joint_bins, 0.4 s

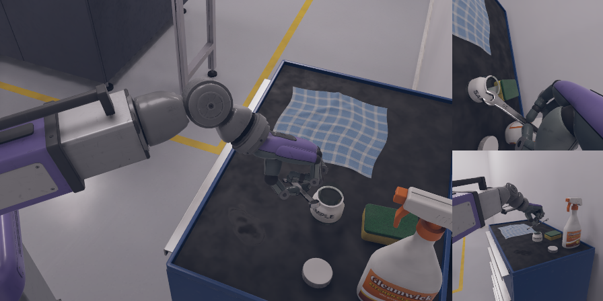R joints -86 98 79 -31 -53 3, 187 682 136, 50 8 -86, 10 98 15, 0, tips 18 37 103, 19 56 103, 7 33 75, -8 29 68, -17 31 60. Torso joints 687. Camera 557 392 712, -64 27 -72, 38 92 0

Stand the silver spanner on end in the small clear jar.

125 127 142 117 151 85 0 128 128 128 128 128 128 128 128 128 128 128 128 128 128 128 128
